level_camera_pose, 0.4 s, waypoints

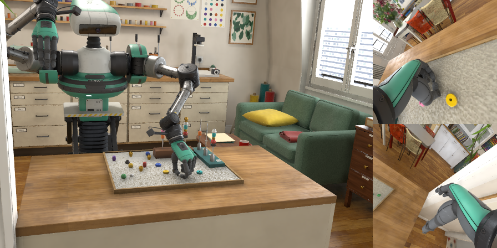R -437 139 1276, 0 100 0, 30 0 -95, 96, tips 15 -12 123, 21 106 124, 4 106 125, -13 107 122, -28 104 102. L 7 557 1346, 0 100 0, -64 0 77, 2, tips 17 -34 105, 19 -58 106, 7 -43 72, -10 -40 64, -21 -39 57. Base. Camera 563, 1 25 97, 100 -5 0
R391535569500600500530500405096t500500500i500500500m500500500r500500500l500500500 L502639586500600500436500577002t500500500i500500500m500500500r500500500l500500500 B500500500

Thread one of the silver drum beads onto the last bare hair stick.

L502633587500600500437500577000t501498500i500504500m500500495r500500496l501499497
